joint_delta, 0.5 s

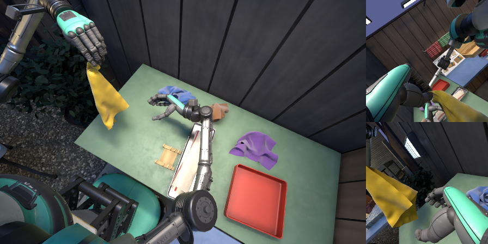R joints 56 34 -58 61 137 -73 -15, 505 -67 954, -64 70 -31, 74 67 -1, 67, tips 15 6 124, 21 88 125, 4 88 125, -12 88 121, -28 90 109. L joints 68 30 -31 79 125 -97 -55, 459 78 1184, -21 -53 -82, 28 77 -57, 0, tips 13 -39 125, 18 -51 126, 3 -48 126, -13 -47 121, -28 -48 110. Torso joints 288. Base. Camera 238 -305 1560, 41 15 -90, 45 -89 5

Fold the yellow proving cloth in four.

R500500500500500500500501t500500500i500500500m500500500r500500500l500500500 L499500501501498501496500t504476491i502515494m501507496r500500500l500500500 B500500500
